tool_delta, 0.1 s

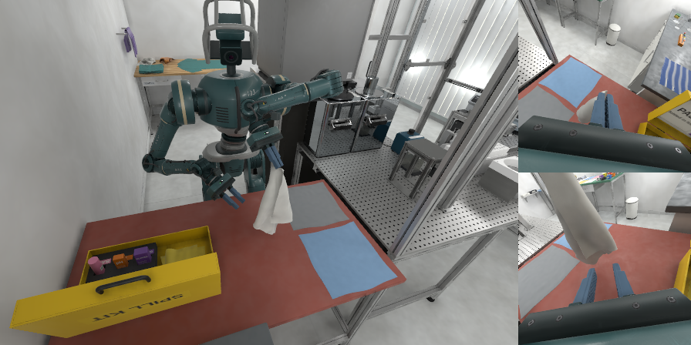R -56 672 687, 75 48 -45, -53 2 -85, 30. L 80 459 658, 48 64 -60, -77 -1 -63, 3. Base. Camera 843, 2 60 80, 100 -4 0

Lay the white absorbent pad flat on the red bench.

R508492506488500508500 L503503503500500500503 B500500500
